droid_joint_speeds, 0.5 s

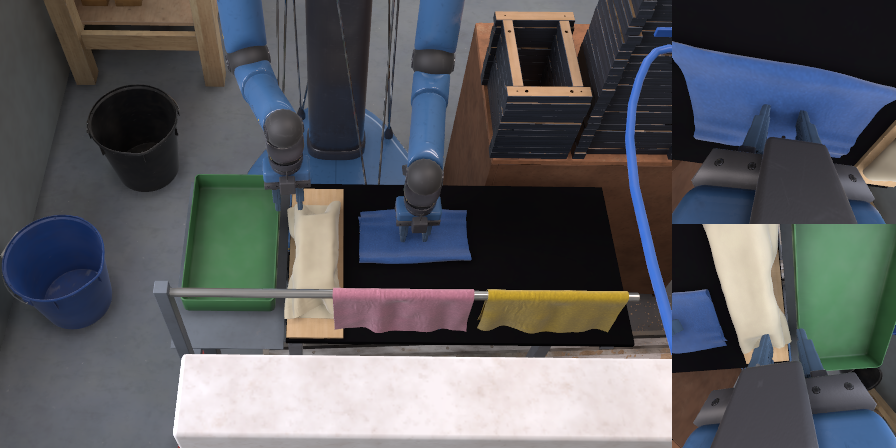R joints -19 0 116 -2 -110 13, 426 -106 128, 11 1 -99, 8 -100 0, 36. L joints -7 0 96 0 -96 9, 435 174 14, 0 0 -100, 3 -100 0, 39. Torso joints 580. Base. Camera 1361 -18 1542, -53 1 -85, 0 100 1

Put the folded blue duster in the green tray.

[0.00, 0.00, 0.00, 0.00, 0.00, 0.00, 0.62, 0.00, 0.00, 0.00, 0.00, 0.00, 0.00, 0.67, 0.000, 0.000, 0.000, 0.000]
